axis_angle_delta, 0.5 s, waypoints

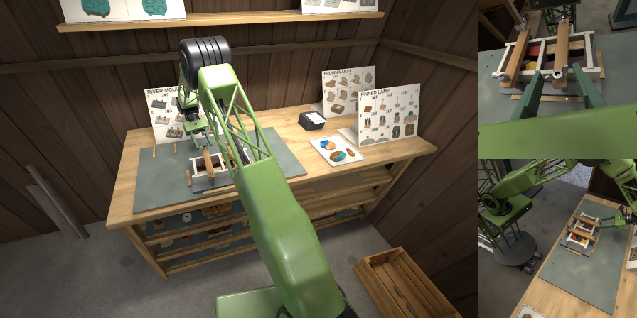R 757 228 961, -82 -28 -50, -33 94 0, 53. Base. Camera 22 182 1534, 73 -11 -67, -15 -99 0

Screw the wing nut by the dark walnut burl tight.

position: 0.6 0.2 3.2; rotation: -0.39 -0.81 -0.44 10.9; gripper: 4.6
base: 0.0 0.0 0.0
